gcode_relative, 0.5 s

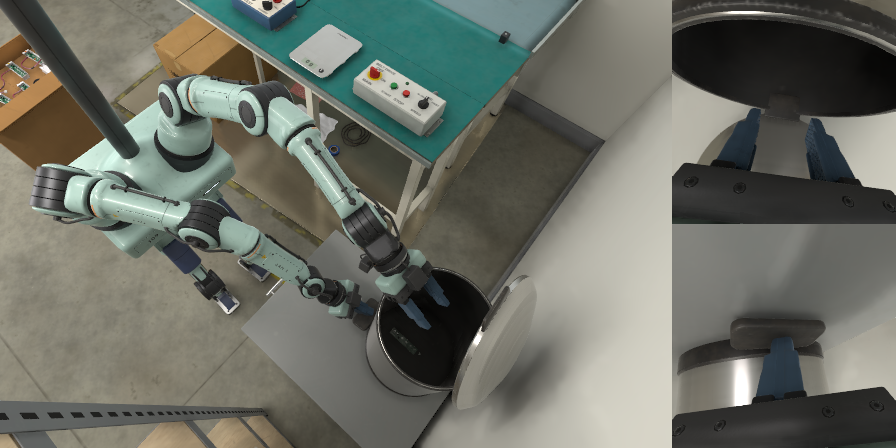R 577 143 634, 63 33 -70, -45 89 0, 0. L 704 147 987, 83 -3 -56, 4 100 0, 50. Camera 680 -106 1753, -28 32 -90, 75 66 0

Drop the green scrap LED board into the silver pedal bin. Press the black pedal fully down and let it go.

T1 G91 G1 X0.1 Y0.0 Z2.0
T2 G91 G1 X-101.2 Y18.0 Z21.9 A0.0 B6.3 C3.5 S77.9
